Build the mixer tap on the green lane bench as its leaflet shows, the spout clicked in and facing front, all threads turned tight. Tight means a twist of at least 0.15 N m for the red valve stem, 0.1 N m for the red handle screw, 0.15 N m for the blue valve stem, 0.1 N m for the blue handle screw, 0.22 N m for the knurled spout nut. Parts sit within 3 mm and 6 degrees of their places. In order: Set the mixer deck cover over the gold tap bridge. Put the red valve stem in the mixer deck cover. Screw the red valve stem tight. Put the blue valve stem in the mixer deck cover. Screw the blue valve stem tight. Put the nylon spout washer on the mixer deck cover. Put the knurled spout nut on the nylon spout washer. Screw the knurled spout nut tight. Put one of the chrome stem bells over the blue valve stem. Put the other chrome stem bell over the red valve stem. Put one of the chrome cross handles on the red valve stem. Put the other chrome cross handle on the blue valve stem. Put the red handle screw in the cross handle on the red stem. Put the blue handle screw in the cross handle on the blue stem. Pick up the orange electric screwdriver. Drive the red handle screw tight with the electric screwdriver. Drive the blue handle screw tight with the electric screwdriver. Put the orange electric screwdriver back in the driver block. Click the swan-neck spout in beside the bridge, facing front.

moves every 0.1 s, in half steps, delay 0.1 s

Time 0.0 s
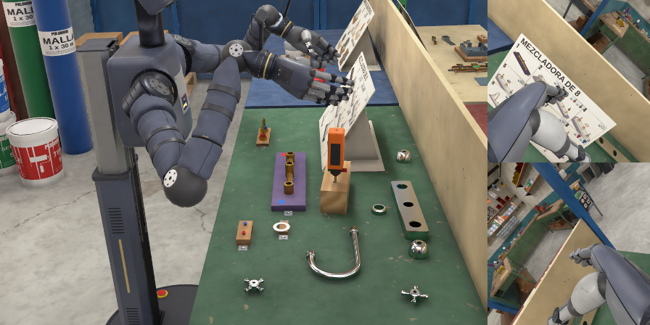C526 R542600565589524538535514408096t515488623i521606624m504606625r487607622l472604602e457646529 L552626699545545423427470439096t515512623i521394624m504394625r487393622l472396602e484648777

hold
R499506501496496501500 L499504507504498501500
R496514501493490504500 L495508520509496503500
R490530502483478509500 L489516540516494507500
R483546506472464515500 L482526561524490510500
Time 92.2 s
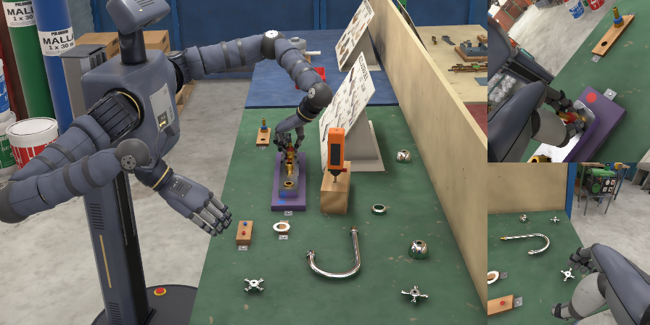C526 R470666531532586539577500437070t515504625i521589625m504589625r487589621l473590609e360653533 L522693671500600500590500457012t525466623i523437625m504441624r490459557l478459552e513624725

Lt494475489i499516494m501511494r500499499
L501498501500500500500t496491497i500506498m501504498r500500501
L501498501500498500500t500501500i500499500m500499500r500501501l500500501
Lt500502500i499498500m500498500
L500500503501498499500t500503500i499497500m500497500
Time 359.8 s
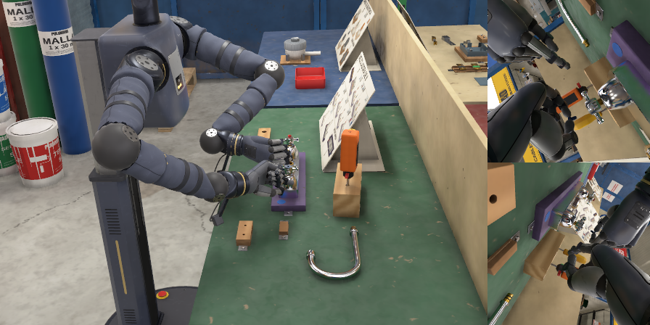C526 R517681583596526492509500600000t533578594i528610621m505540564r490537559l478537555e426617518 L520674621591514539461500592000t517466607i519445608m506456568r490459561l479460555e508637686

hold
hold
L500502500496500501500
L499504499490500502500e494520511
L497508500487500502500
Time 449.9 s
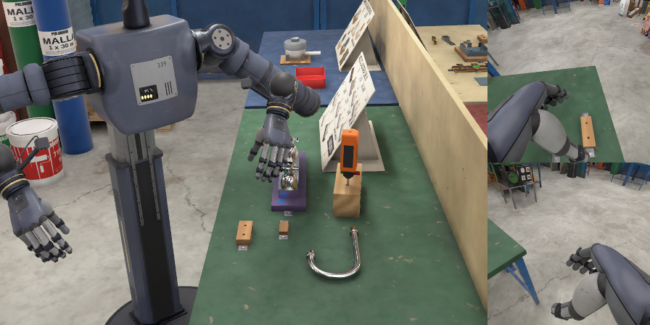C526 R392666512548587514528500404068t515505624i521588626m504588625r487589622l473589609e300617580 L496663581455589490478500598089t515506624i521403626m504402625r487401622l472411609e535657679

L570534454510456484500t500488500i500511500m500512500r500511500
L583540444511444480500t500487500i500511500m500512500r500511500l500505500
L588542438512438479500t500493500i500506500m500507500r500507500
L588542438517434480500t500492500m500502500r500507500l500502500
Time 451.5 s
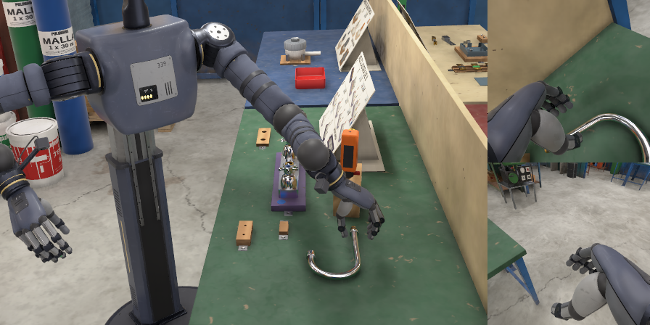C526 R392666512548587514528500404068t515505624i521588626m504588625r487589622l473589609e300617580 L553690543500600500401500511043t515482624i521424625m504424625r487423622l472421609e520651626

L500506500
L500514497
L498528493
L498538490
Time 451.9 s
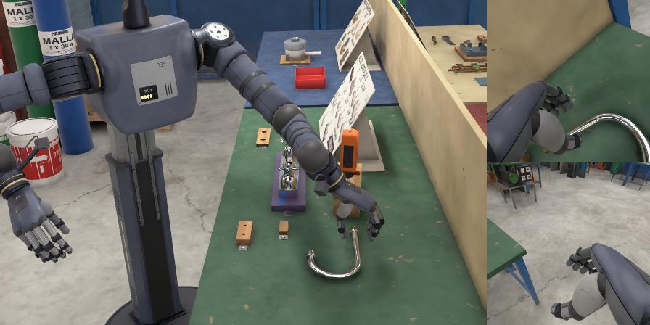C526 R392666512548587514528500404068t515505624i521588626m504588625r487589622l473589609e300617580 L553692543500600501401500511043t515482624i521424625m504424625r487423622l472421609e519651626

L498546490
L498546490497498500500e490504493
L498540493
L500530497
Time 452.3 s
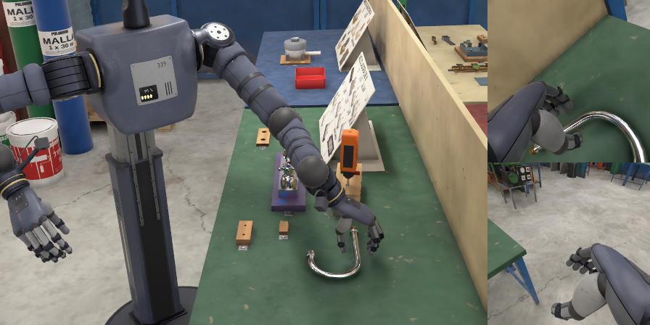C526 R392666512548587514528500404068t515505624i521588626m504588625r487589622l473589609e300618580 L553701540500600500401500511043t515482624i521424625m504424625r487423622l472421609e516653624

L500518500
L500510500
hold
hold
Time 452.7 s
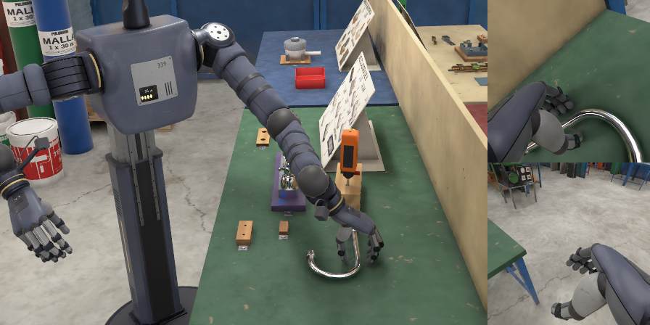C526 R392666512548587514528500404068t515505624i521588626m504588625r487589622l473589609e300618580 L553705540500600500401500510043t515482624i521424625m504424625r487423622l472421609e515653623

hold
Lt500496500i500504500m500504500r500506500l500505500
hold
Lt500496500i500504500m500504500r500506500l500505500
Lt500496500i500504500m500504500r500506500l500505500
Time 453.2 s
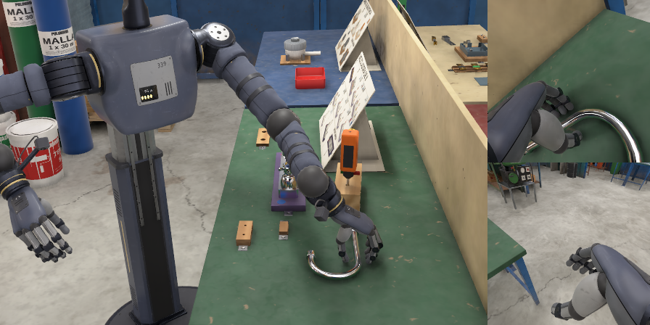C526 R392666512548587514528500404068t515505624i521588626m504588625r487589622l473589609e300618580 L553705540500600499401500510037t515479624i521427625m504427625r487428622l472425609e515653623

Li500504500m500504500r500506500l500505500
Lt500496500i500504500m500504500r500506500l500505500
Lt500496500i500504500m500504500r500506500l500505500
Lt500496500i500504500m500504500r500506500l500505500
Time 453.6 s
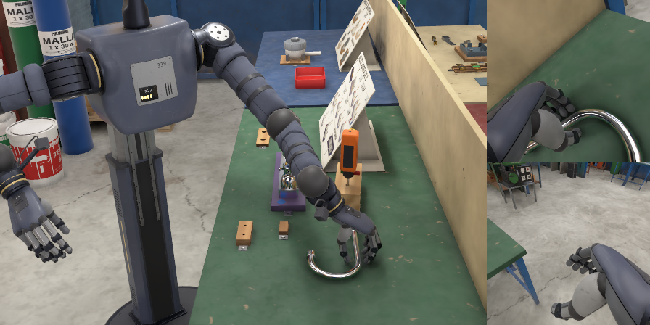C526 R392666512548587514528500404068t515505624i521588626m504588625r487589622l473589609e300618580 L553705540500600499401500510028t515475624i521432625m504432625r487435622l472431609e515653623

Lt500496500i500504500m500504500r500506500l500505500
Lt500496500i500504500m500504500r500506500l500506500
Lt500496500i500504500m500504500r500501499l500506500
Lt500496500i500504500m500504500l500506500
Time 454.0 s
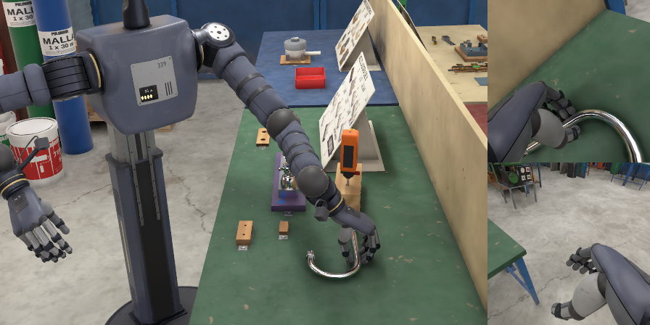C526 R392666512548587514528500404068t515505624i521588626m504588625r487589622l473589609e300618580 L553705540500600499401500510019t515471624i521437625m504437625r487442622l472438609e515653623

Lt499500500i500504500m500504500l501506500
Lt500501500i500504500m500504500l501506500
Lm500505500
Lt501491498i500503499m500501499l500499500
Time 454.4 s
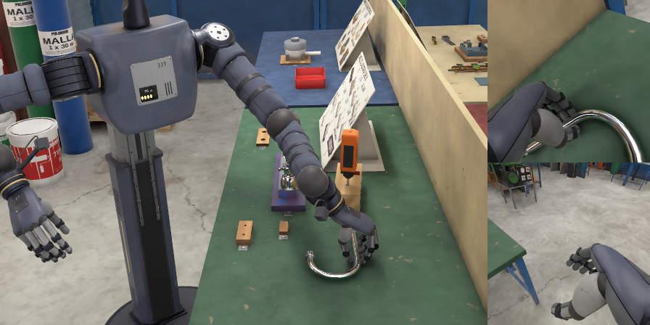C526 R392666512548587514528500404068t515505624i521588626m504588625r487589622l473589609e300618580 L553705540500600499401500510015t515471625i521441626m504441625r487441621l473446610e515653623

Lt502475492i499510496m500504498r501502499
Lt504462483i499517493m501507496r501504499
L500496500t505462481i499520491m501510495
L500488500t505462481i499522490m501512494r500504499l500501500
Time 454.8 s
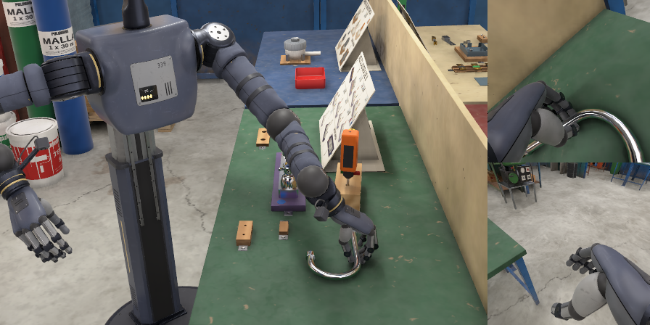C526 R392666512548587514528500404068t515505624i521588626m504588625r487589622l473589609e300618580 L553705540500600500401500510010t515466624i521441625m504441625r488441621l472444609e515653623

L500474500t504463481m500513494
L500456500r500504499
L497442503
L493430507
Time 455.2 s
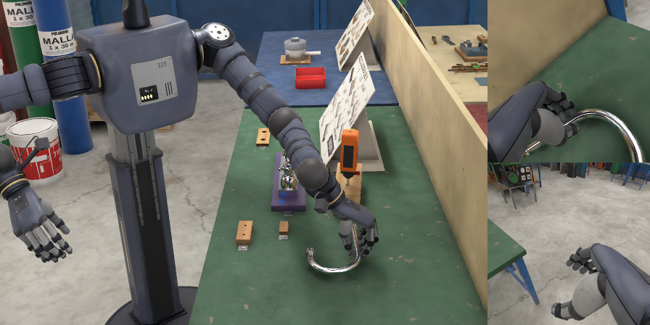C526 R392666512548587514528500404068t515505624i521588626m504588625r487589622l473589609e300618580 L553699540500600499401500510010t516467624i523442625m504442625r488443621l472445609e516652623

L485422516
L472418523
L464418532e520492517
L455414537e521490515
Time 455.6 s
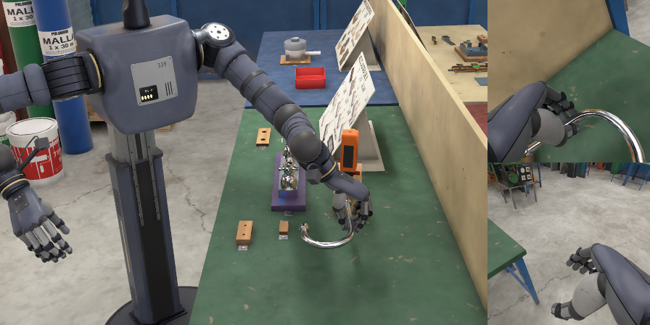C526 R392666512548587514528500404068t515505624i521588626m504588625r487589622l473589609e300618580 L548682543500600499401500510010t516467624i524442625m504442625r488443621l472445609e520651626

L458422535
L466440529
L473454522m501511495r501504498
L476454516501502501500e531458505
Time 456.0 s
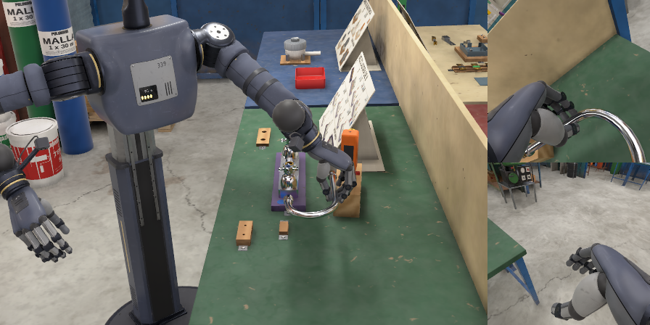C526 R392666512548587514528500404068t515505624i521588626m504588625r487589622l473589609e300618580 L540667550501600499401501510010t516467624i523442625m504442625r488443621l472445609e523649628

L471444519e572396517
L462428533e585352524
L460422542501498501500e562350519
L460424539e538372518
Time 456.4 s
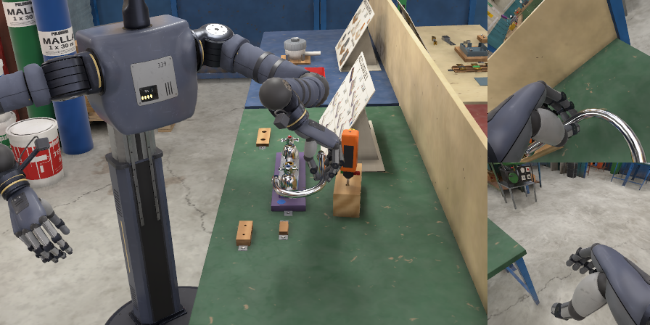C526 R392666512548587514528500404068t515505624i521588626m504588625r487589622l473589609e300618580 L533655556501600499401501511010t516467624i524443625m505442625r488443621l472445609e535631631

L468440530e519402510
L479460519e510438510
L489476509e503464503
hold
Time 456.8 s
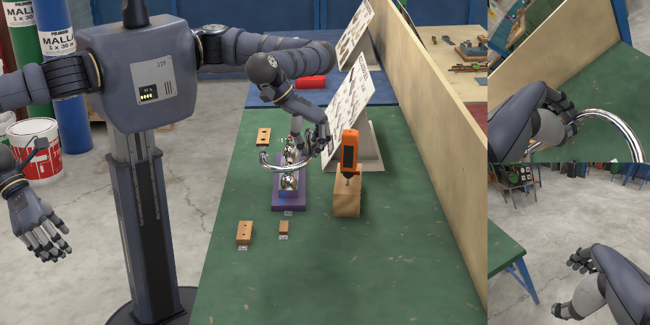C526 R392666512548587514528500404068t515505624i521588626m504588625r487589622l473589609e300617580 L527643561501600499401501511010t516467624i524443625m505442625r488443621l472445609e541610634

hold
L500500500501500501500
hold
B500500502
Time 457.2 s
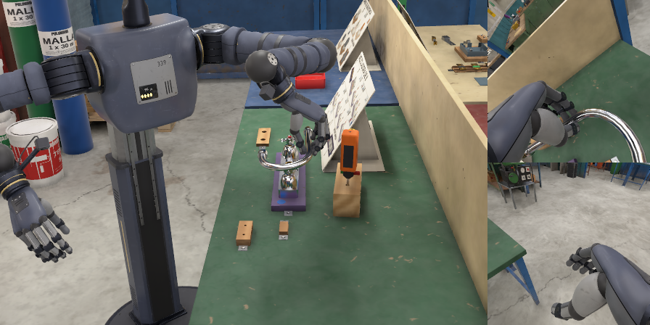C526 R392666512548587514528500404068t515505624i521588626m504588625r487589622l473589609e300616580 L527643561500600500401500511010t516467624i524443625m505442625r488443621l472445609e541608634

B500500509
B500500520
L503498503 B500500532
R504498501 B500500542
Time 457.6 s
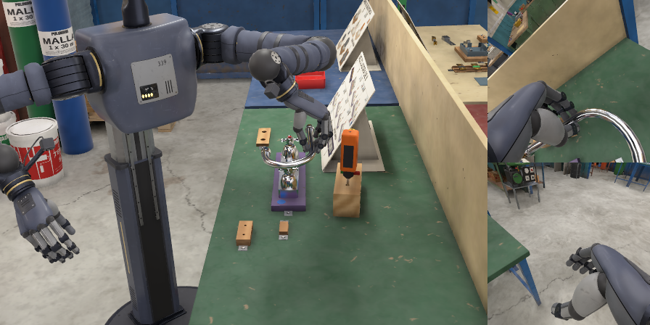C526 R398666512548587516532500405068t515505624i521588626m504588625r487589622l473589609e302616577 L530643566500600500400500507010t516467624i524443625m505442625r488443621l472445609e541608637

Re503508497 L504500504 B500500551
B500500559
R501500501 L500498503 B500500567
Lt503461480i496522490r500503499 B500500572
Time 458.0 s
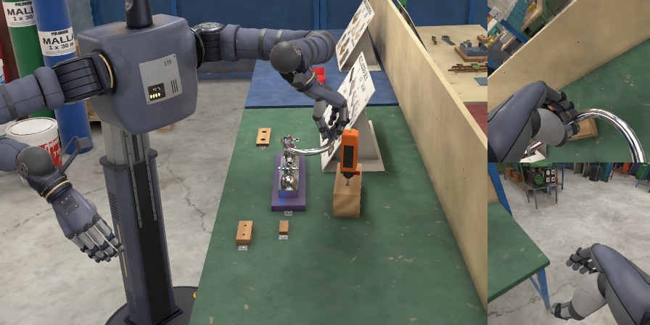C526 R422666511544587523546500411068t515505624i521588626m504588625r487589622l473589609e315618562 L544643586500600500400500491010t516467624i524443625m505442625r488443621l472445609e543609656

R501500501 B500500576
B500500579
B500500581
L500500503500498500500 B500500581
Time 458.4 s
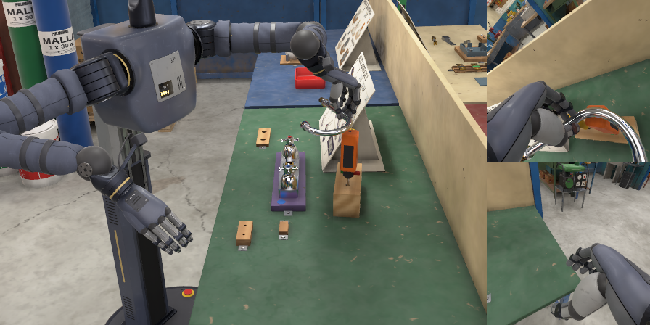C526 R455666517538587533565500424068t515505624i521588626m504588625r487589622l473589609e339617542 L557643618500600500405500468010t516467624i521442625m505443625r488444620l472445609e540609686

B500500579
L499498501 B500500575
B500500571
B500500565
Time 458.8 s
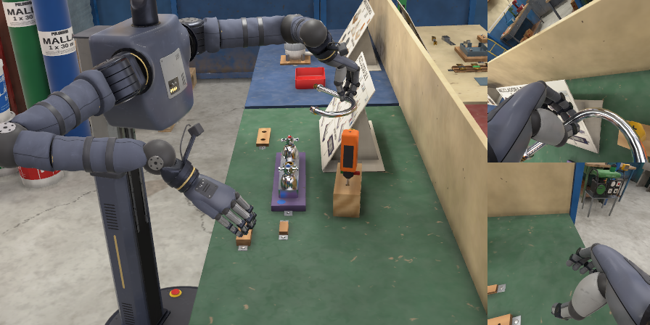C526 R486666531529587540581500441068t515505624i521588626m504588625r487589622l473589609e368617528 L562643653500600500415500447010t516467624i521442625m505443625r488444620l472445609e530609715

L499498499 B500500558
B500500549
L500498497 B500500540
R496500499 B500500529
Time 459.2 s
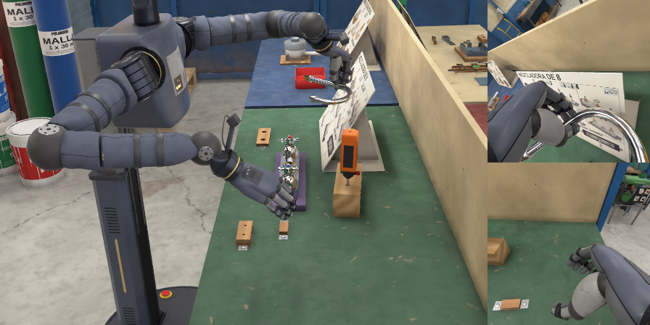C526 R506666545522587545590500456068t515505624i521588626m504588625r487589622l473589609e392617522 L561643678500600500425500433010t516467624i521442625m505443625r488444620l472445609e518609734

B500500519
R497500497 L497498497
L499498496500502500500
Lt502461480m500510496
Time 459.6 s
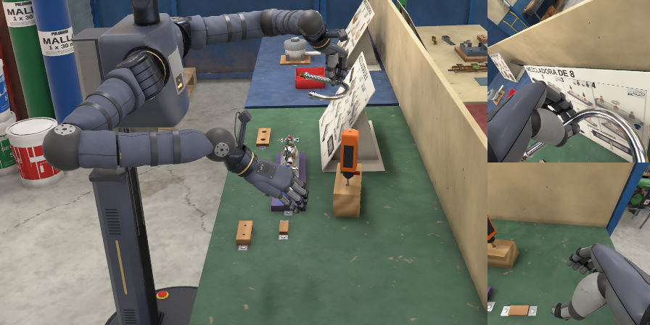C526 R511666549520587546592500460068t515505624i521588626m504588625r487589622l473589609e400617521 L559643684500600500429500430010t516467624i521442625m505443625r488444620l472445609e513609741

R499500499
hold
hold
L493500496496504496500
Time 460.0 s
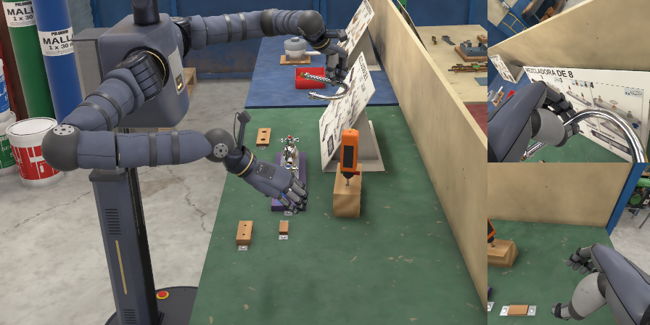C526 R511666549520587546592500460068t515505624i521588626m504588625r487589622l473589609e400618521 L560643684500600500428501431010t516467624i521442625m504443625r488444621l472445609e513609740

L484500487487508490500e492496523
L473502476476516482500
L461502468466522475500
L453504465457528472500
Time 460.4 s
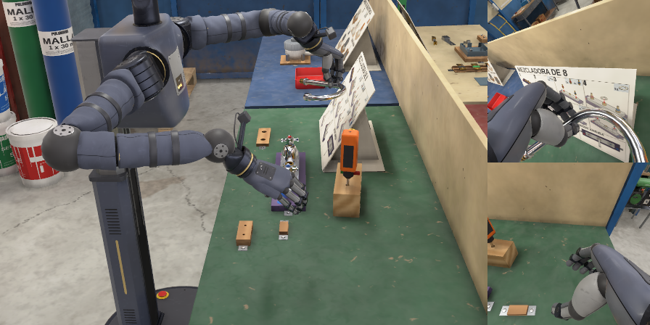C526 R511666549520587546592500460068t515505624i521588626m504588625r487589622l473589609e400618522 L556644679510599488422500437010t516467624i521442625m504442625r488444621l472445609e511609745

L451504461449530470500
L454508461446532470500
L457508464443534472500
L460508467440534475500e423548573
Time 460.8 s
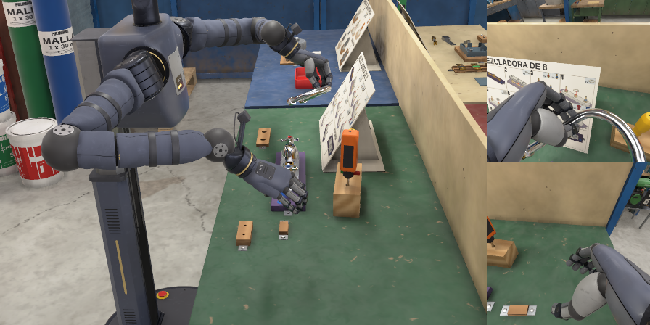C526 R511666549520587546592500460068t515505624i521588626m504588625r487589622l473589609e400618522 L546644669523583449410498457010t515467624i521442625m504442625r488443621l472445609e502619759

L461508465440532478500e423546565
L463512464439532482500e426550551
L464514462438532487500
L463520458438532490500
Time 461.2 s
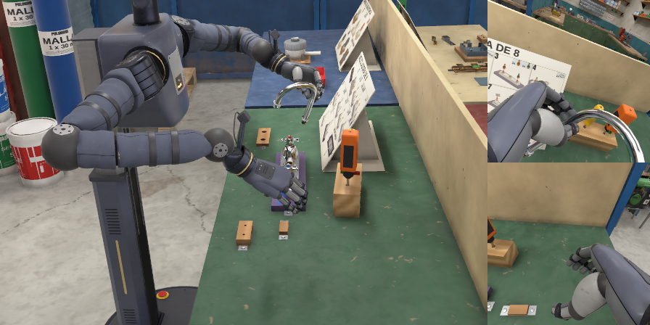C526 R511666549520587546592500460068t515505624i521588626m504588625r487589622l473589609e400617522 L538645660516550415402498481010t515467624i521443625m504442625r488443621l472445609e487630773

L460528455442532491500
L460536455449528495500
L464538459459522499500
L474530469470514502500
